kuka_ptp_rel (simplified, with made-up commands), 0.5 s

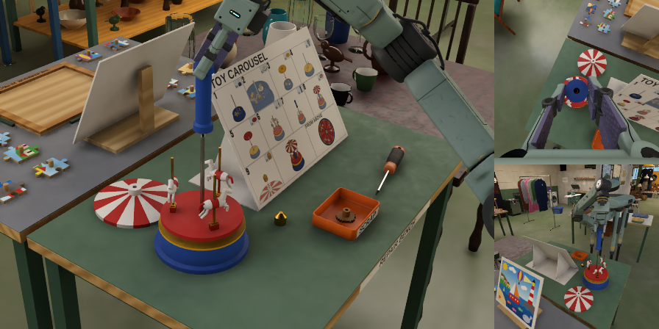R joints 13 119 -57 74 -86 105 38, 720 285 387, 40 23 -88, 50 -87 0, 35. Torso joints 619. Base. Camera -20 1034 835, 55 -65 -52, -74 -67 4

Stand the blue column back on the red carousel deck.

PTP_REL {A1 0.89, A2 -1.19, A3 -0.21, A4 2.45, A5 -0.11, A6 -0.84, A7 1.13}
GRIP(25.1)
